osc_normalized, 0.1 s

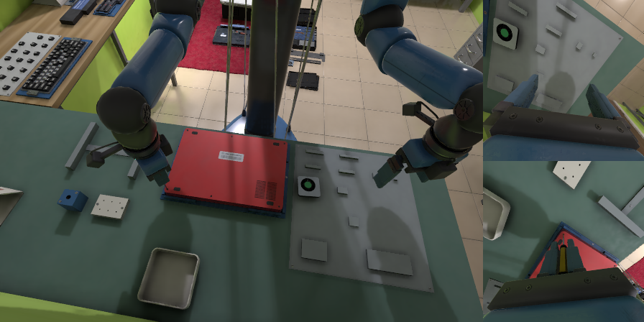R 548 -206 100, 0 0 -100, -72 -70 0, 18. L 479 339 136, 0 0 -100, -30 95 0, 94. Base. Camera 794 19 633, -51 -7 -86, -16 99 2

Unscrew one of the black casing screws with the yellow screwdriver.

[0.002, 0.002, 0.000, 0.001, -0.003, 0.306, 1.00, 0.000, 0.000, 0.000, 0.000, 0.000, 0.000, -1.00, 0.000, 0.000, 0.000]
